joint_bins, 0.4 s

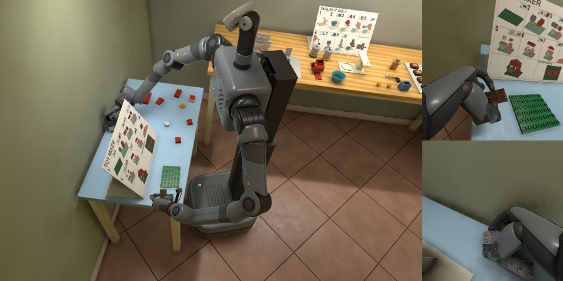R joints 45 42 -99 40 29 20 106, 651 -293 20, 3 55 -84, 99 -12 -5, 24, tips 17 17 124, 26 72 125, 6 44 75, -13 40 67. L joints -2 59 -50 86 -31 21 129, 407 203 46, -17 -73 -67, -99 10 14, 14, tips 18 -25 108, 26 -66 110, 6 -45 64, -14 -43 57. Torso joints 758. Base. Camera 400 868 1328, -18 -59 -79, -98 20 7

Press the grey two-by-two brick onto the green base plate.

128 124 125 121 129 132 130 8 128 132 128 127 122 128 128 128 128 128 128 128 128 128 128 128 128 128 128 1 128 128 128 128 128 128 128 128 128 128 128 128 128 128 128 128
